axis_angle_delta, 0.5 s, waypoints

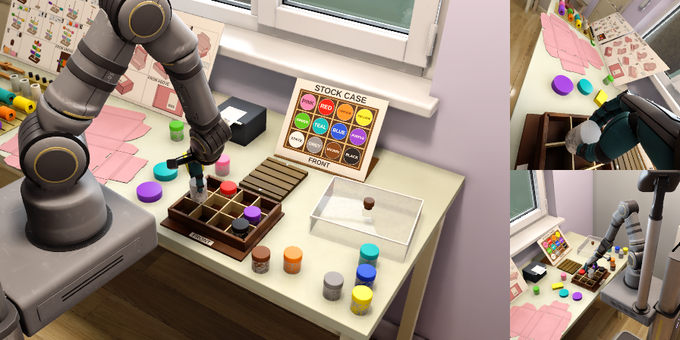R 384 5 109, 1 0 -100, 58 82 0, 33, tips 12 15 105, 18 60 105, 3 61 105. Base. Camera -359 -742 894, 64 50 -58, 63 -78 2

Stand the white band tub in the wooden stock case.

position: -1.4 2.5 -2.3; rotation: 0.01 0.00 1.00 5.6; gripper: 1.8; thumb: 0.2 1.3 -0.3; index: -0.1 -0.9 -0.2; middle: 0.0 -0.5 -0.1
base: 0.0 0.0 0.0
